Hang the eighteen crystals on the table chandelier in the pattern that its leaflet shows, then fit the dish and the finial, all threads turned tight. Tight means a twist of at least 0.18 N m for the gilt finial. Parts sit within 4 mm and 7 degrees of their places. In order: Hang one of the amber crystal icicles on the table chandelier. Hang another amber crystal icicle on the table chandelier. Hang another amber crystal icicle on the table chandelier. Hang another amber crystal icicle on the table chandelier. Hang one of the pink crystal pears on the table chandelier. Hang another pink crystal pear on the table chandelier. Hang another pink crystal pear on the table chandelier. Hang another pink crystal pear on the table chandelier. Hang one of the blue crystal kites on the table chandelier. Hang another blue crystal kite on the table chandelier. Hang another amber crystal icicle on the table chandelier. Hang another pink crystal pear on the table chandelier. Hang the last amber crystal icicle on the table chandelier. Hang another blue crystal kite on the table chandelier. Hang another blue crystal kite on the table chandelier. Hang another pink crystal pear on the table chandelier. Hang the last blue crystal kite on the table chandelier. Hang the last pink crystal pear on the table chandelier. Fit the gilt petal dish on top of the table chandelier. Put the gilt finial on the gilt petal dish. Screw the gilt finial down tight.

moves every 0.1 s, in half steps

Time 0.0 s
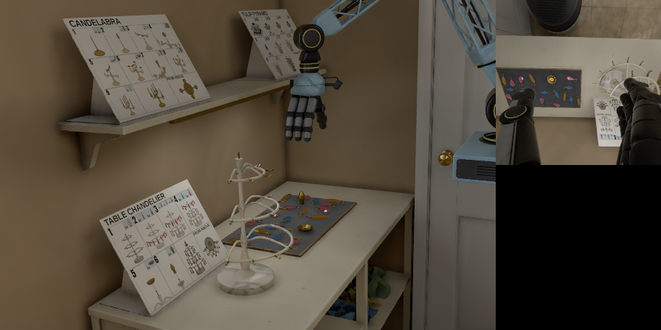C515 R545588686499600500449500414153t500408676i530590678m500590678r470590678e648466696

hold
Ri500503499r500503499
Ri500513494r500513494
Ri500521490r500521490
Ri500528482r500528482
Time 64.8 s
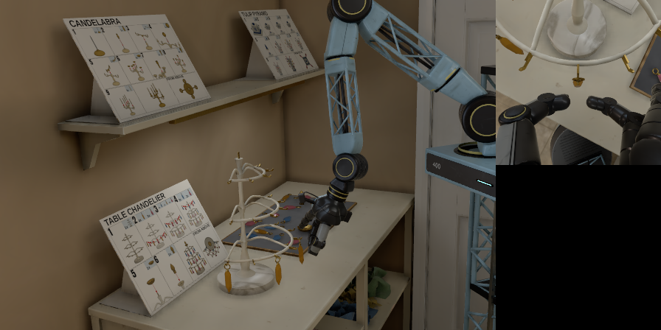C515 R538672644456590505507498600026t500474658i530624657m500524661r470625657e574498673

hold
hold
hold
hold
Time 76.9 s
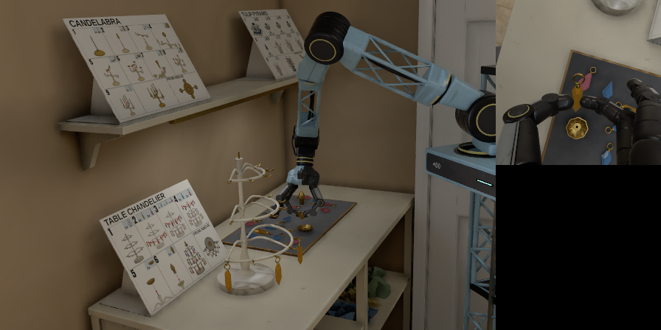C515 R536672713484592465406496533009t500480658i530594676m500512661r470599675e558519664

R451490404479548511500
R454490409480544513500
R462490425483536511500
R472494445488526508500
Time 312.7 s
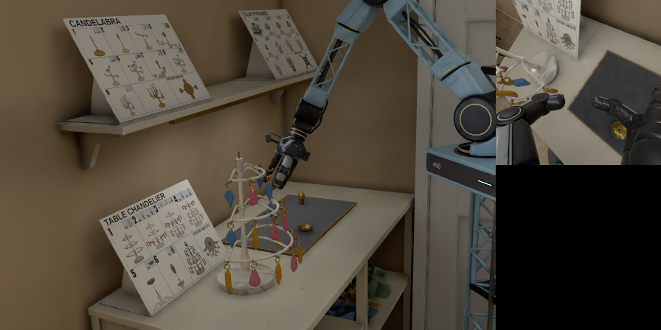C515 R517644714455586474497527596042t500466658i530625657m500531660r470624658e605486706

R509572597513526473500
R510572598513524473500
R510572598512522471500
R505570598511522470500
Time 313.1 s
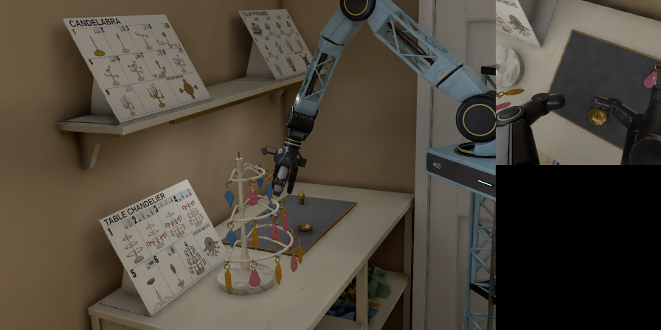C515 R519658735469594487517519597042t500466658i530625657m500531660r470624658e591495702

R503570599511522470500
R502570602511520468500
R501568603511520468500
R496564603510518466500e421610495
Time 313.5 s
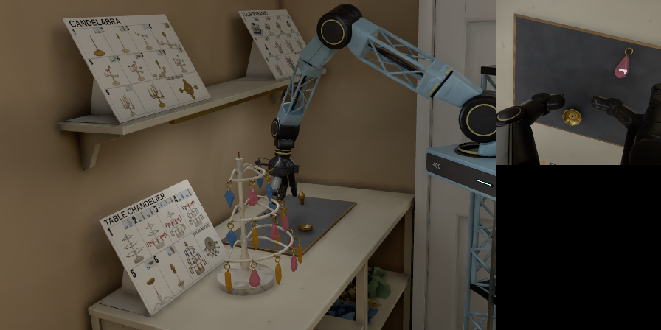C515 R520672756489599495534509594042t500466658i530625657m500531660r470624658e572513697

R493562600507518465500e444614526
R492556598504516464500e463616550
R489552593503514467500e477618561
R488540578502510472500e483608551
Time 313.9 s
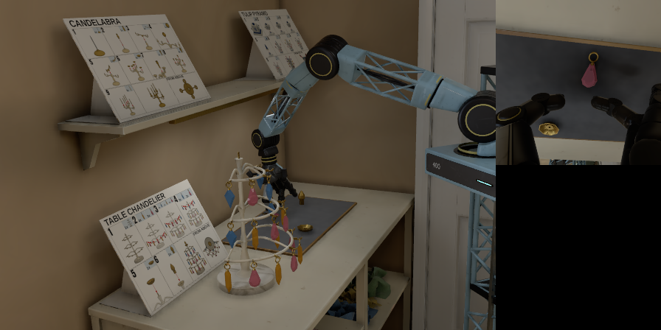C515 R519683775513599496545497589042t500466658i530625657m500531660r470624658e563536706

R490530559501508479500e486594534
R491516536501504488500
R496510518501502493500
hold
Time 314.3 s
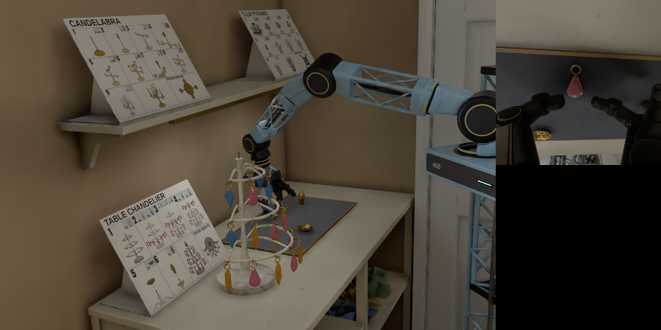C515 R517686782521598496547493588042t500466658i530625657m500531660r470624658e561551711

hold
R500500500
hold
hold
R500506496
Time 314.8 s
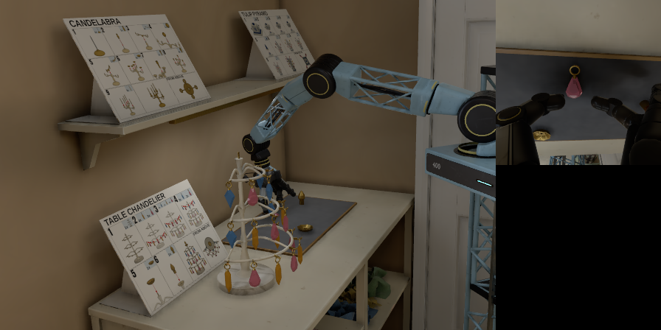C515 R517687782521598496547493588042t500466658i530625657m500531660r470624658e561552711

R499512494
R500520491
R499524494
R500526496
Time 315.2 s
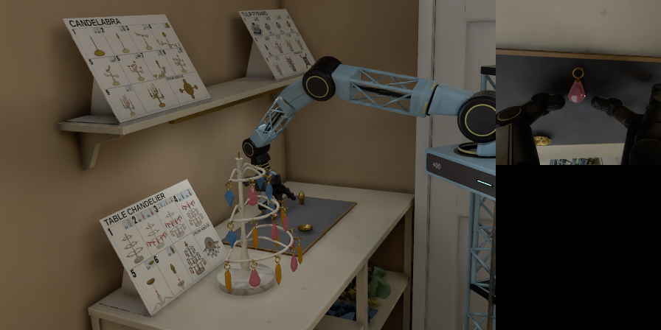C515 R517691781521598496547493588042t500466658i530625657m500531660r470624658e560554711

R499524498
R500518500
R500510500
R500506500t500500501
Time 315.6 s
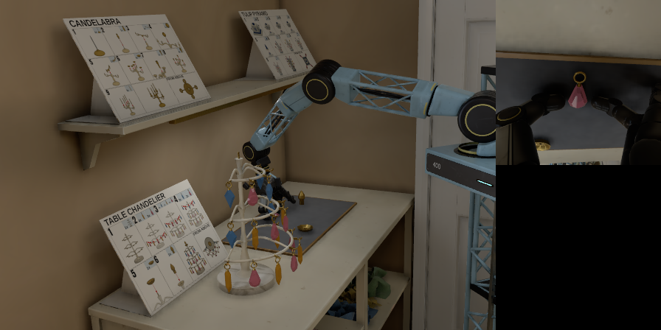C515 R517694781521598496547494588042t500466657i530625657m500531660r470624658e560556711

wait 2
Rt500503502m500497500
Rt500505501m500495500
Rm500495500
Rt500504501m500495500
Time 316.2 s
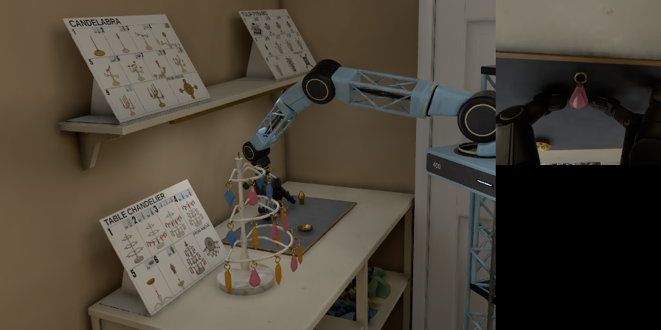C515 R517693780521598496547494588035t500470657i530625657m500528660r470624658e560556712

Rt500503501m500495500
Rm500495500
Rt500503501m500495500
Rm500495500
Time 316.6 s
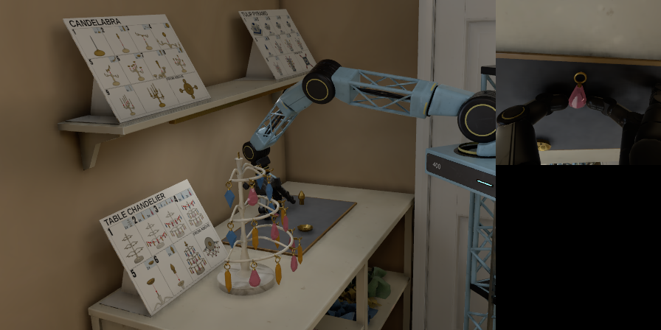C515 R517693780521598496547494588027t500472657i530625657m500522660r470624658e560556712

Rt500500501m500499500
Rt500501499i500499501m500496498
Ri500494505m500495497r500497502
Rt500503499i500493506m500494497r500495504
Ri500493506m500495498r500495504
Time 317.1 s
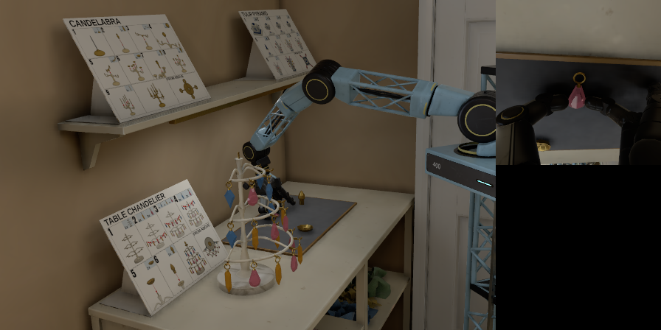C515 R517694781521598496547494588025t500472657i530619661m500520659r470617663e560556712

Ri500493505r500498501
Rr500501499
hold
Ri500494504
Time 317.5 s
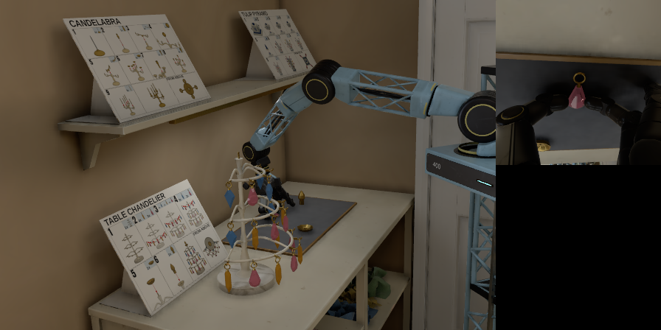C515 R517693781521598496547493588025t500472657i530616664m500520659r470613667e560556711

hold
hold
R502498499
R502488499
R503470496499498503500
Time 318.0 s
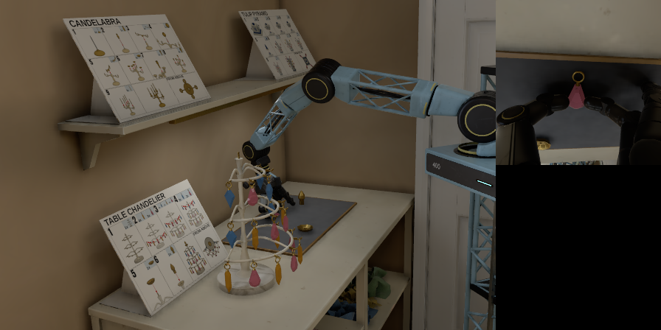C515 R517692781521598496547493588023t500473657i530612666m500519659r470613667e560555711

R504454491500496504500t500504499i500497502m500496499r500503497
R507450470505494511500i500494504r500501499
R512456444509490518500t500503499i500493504
R516454418508488521500t500503499i500493504r500501499e514380435
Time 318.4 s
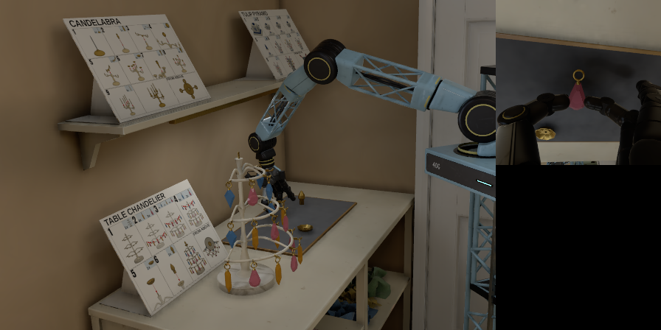C515 R519683773512599501542494590023t500474657i530606670m500519660r470610669e562539705

R523446403507486519500i500493504m500495498r500501499e524376432
R522444393506484517500i500493504m500496499r500501500
R522442388506484517500m500495498
R523440387504486516500t500504498i500495502m500494498r500502499
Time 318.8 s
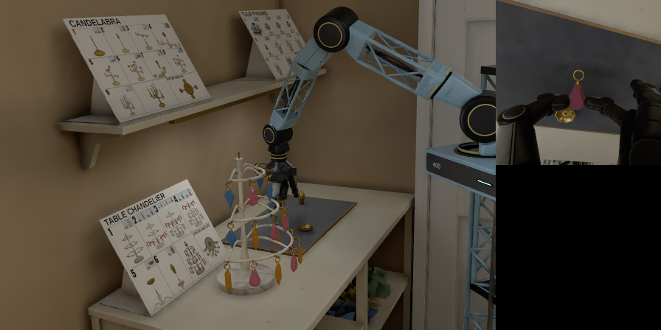C515 R523672751498600507533494594022t500474657i530599674m500519660r470609670e568515692

R523438385503486514500t500505498i500496502m500493497r500499501
R522438388501484515500m500492497r500496502
R520438389501482515500t500506497i500498501m500491496r500498501
R519436392501482515500
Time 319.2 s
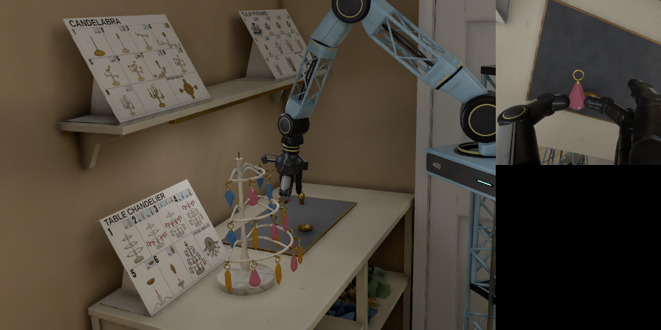C515 R527659728486599508522495597022t500474658i530596676m500519660r470603674e581495683

R518434390501484515500t500507497m500490496
R516432391499484516500
R516432391499482516500
R513432393499480516500
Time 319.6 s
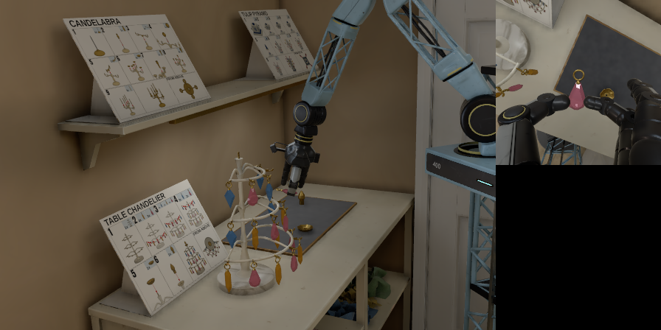C515 R530645706473596507511496599022t500474658i530595676m500519661r470602674e597479676

R510432392497480517500
R507430391497480517500
R506430394497480517500
R501430392496480518500
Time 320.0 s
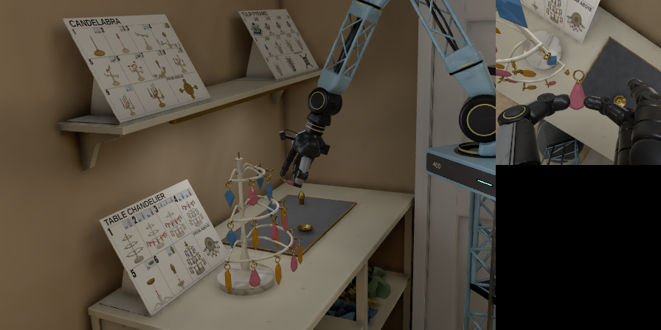C515 R531630683461592502497496600022t500474658i530595676m500519661r470602674e614468672

R495432393495480516500
R490436397496480513500
R489442398495482512500
R489454416496484509500
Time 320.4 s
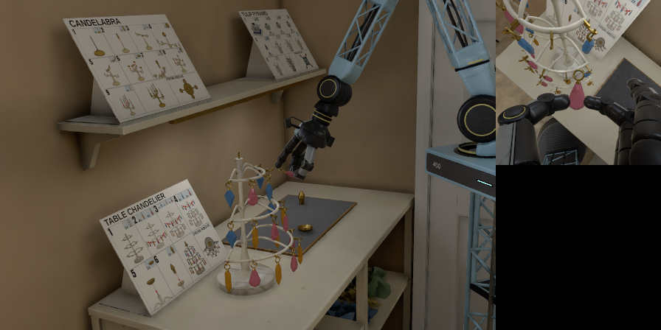C515 R529618662452588495485497599022t500474658i530595676m500519661r470602674e627462668

R491468442496488506500
R492482466
R492490479496496502500i500499500m500491496
Rt500504498m500494497
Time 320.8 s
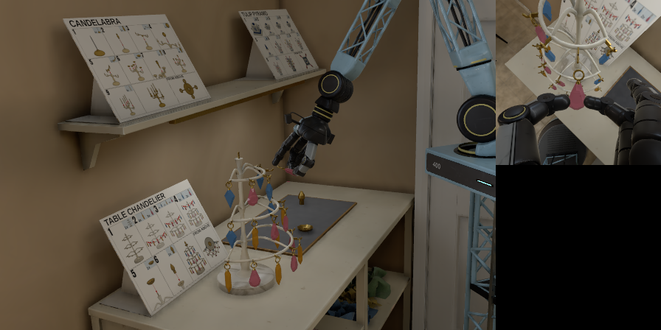C515 R528614655451587492480498598022t500474658i530594676m500519661r470602674e630461667

R500498500i500502499r500507496
R500500500i500505498m500495498r500508495
Rt500504499i500506498r500508494
R499500498i500505498
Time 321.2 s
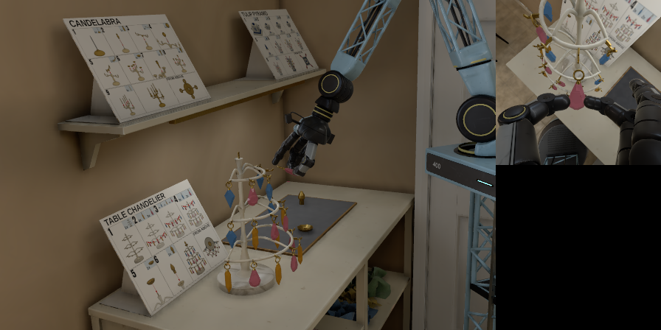C515 R528614655451587491480499598022t500474658i530599674m500519661r470608670e630461668

R489498496501500502500i500504498r500504497
R479496495500500504500
R478498493501500506500
R482500496500500509500
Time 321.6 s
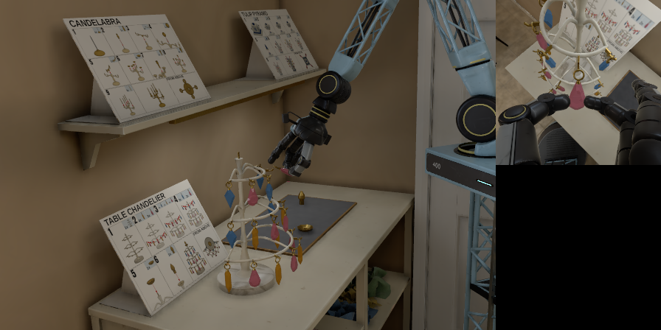C515 R524614654448585492480497598022t500474658i530602673m500519661r470607671e629462669

R487504496501498511500
R487508497499500512500t500504498m500494497
R490514498497500513500i500498501m500493497r500503498
R495516498495502512500i500496502m500494497r500502498
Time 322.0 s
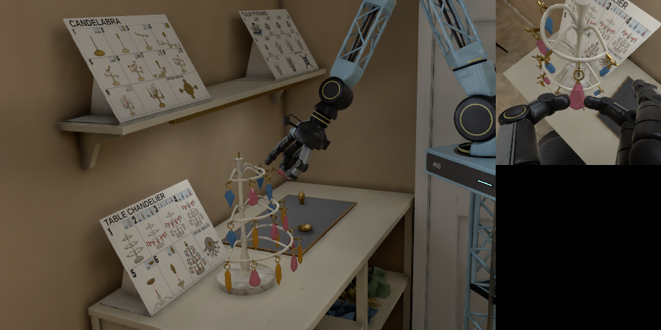C515 R522616653442581491480496598022t500474658i530601673m500519661r470608671e626464678

R495514498496502511500i500498501r500503498
R494512496496502509500m500495498
R495510496496500506500
R497506499497500504500i500501499r500504497
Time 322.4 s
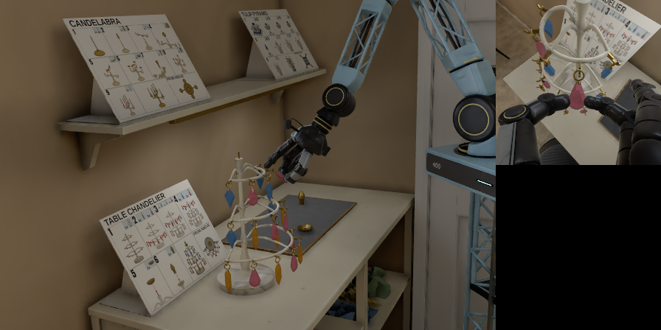C515 R521618653437577490481498598022t500474658i530600674m500519661r470609670e622469688

R498502501i500502499
Rr500503498
Ri500502499
hold
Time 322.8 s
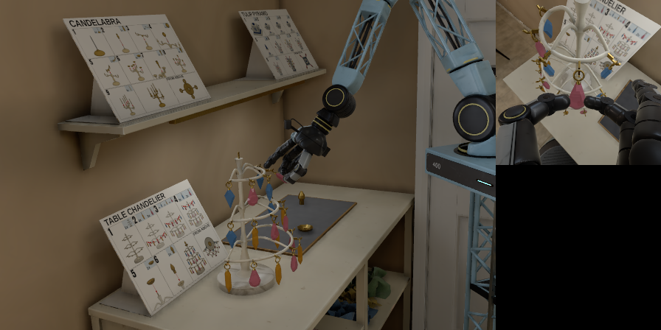C515 R521618653437577489481498598022t500474658i530602673m500519661r470611669e622469689

Rt500503498m500496498
Rt500501499m500498499r500499501
Rt500499500m500501500r500498502
hold
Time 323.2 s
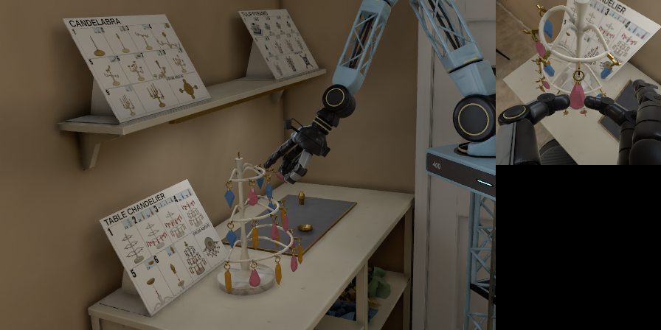C515 R521618653437577489481498598023t500474658i530602672m500520661r470610669e622469689

Rt500499500i500499500m500501500
Rt500498500m500502500
Rt500496500m500503500
Rt500494500i500507497m500508499r500505496
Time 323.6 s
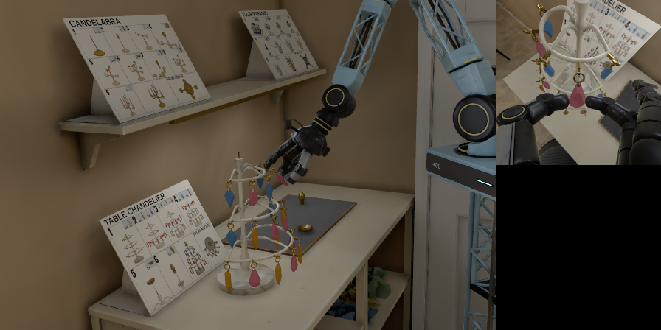C515 R521618653437577489481498598027t500472658i530601673m500522661r470608670e622469689

Rt500491501i500512493m500510499r500511492
Rt500494500i500514491
Rt500497500i500515490r500508494
Ri500511492r500505496
